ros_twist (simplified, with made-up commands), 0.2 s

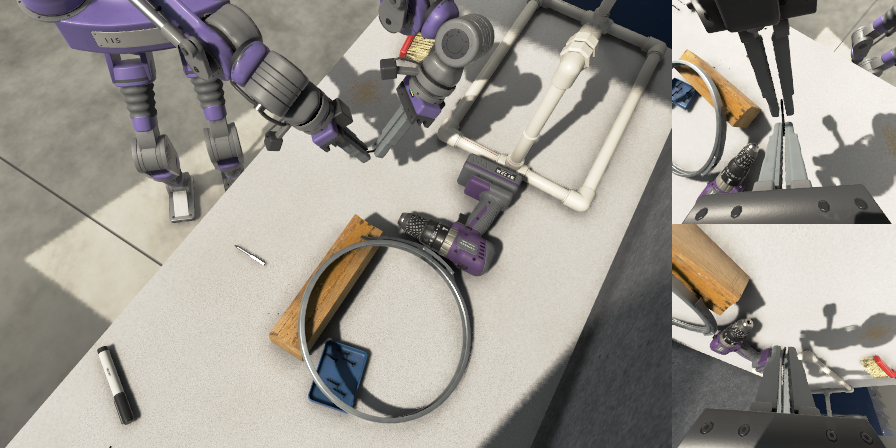R 500 370 138, 3 57 -82, -100 0 -4, 10. L 499 405 138, 11 -47 -87, -99 0 -12, 3. Camera 1011 191 927, -43 12 -89, 21 98 3

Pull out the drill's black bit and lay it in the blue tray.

right_twist: {linear: {x: 0.000, y: 0.000, z: 0.000}, angular: {x: 0.00, y: 0.00, z: 0.00}}
right_gripper: {position: 0.020}
left_twist: {linear: {x: 0.000, y: 0.000, z: 0.000}, angular: {x: 0.00, y: 0.00, z: 0.00}}
left_gripper: {position: 0.000}
